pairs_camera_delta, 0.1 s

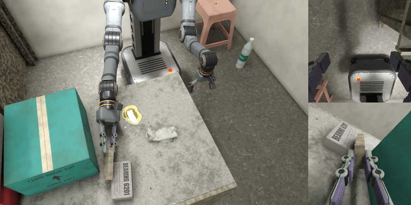R -161 161 794, 8 93 -36, -84 -13 -53, 17. L 255 -76 1236, 0 54 84, -95 27 -18, 106. Camera 1590, 1 -55 -84

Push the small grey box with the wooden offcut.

R: position x=+8 y=-2 z=+2 rotation rx=-0.4 ry=+1.3 rz=-0.8 grip=-17 | L: position x=+0 y=+0 z=+0 rotation rx=-0.1 ry=+0.0 rz=+0.0
